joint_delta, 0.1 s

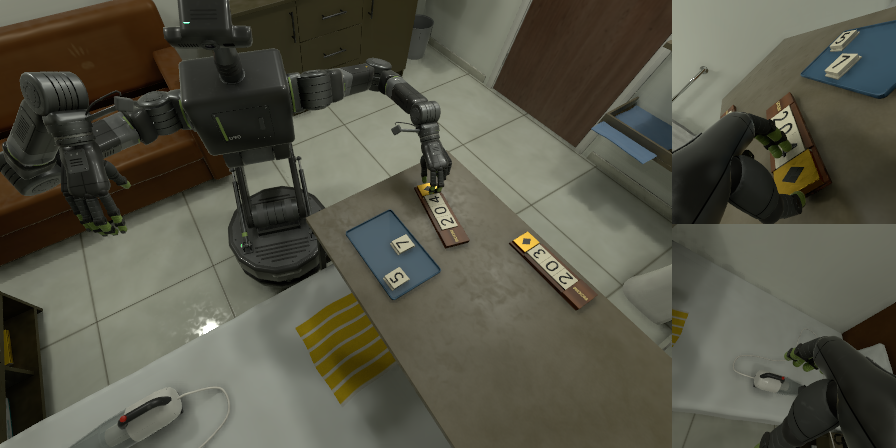R joints 111 54 -46 115 -96 115 -126, 435 -253 309, 0 0 -100, 100 0 0, 96, tips 15 -12 123, 21 106 124, 4 106 125, -13 107 122, -28 104 102. L joints 129 132 -111 121 82 -47 -9, 337 533 33, 28 1 -96, -96 -3 -28, 48, tips 15 -15 124, 24 -78 125, 7 -78 125, -10 -40 66, -21 -40 59. Torso joints 160. Base. Camera 918 94 849, -52 12 -84, 23 97 -1

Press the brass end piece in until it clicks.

R501500500500500501500500t500500500 L506492495496495500505500t500500500i500500500m500501500r500500500l500500500 B500500500
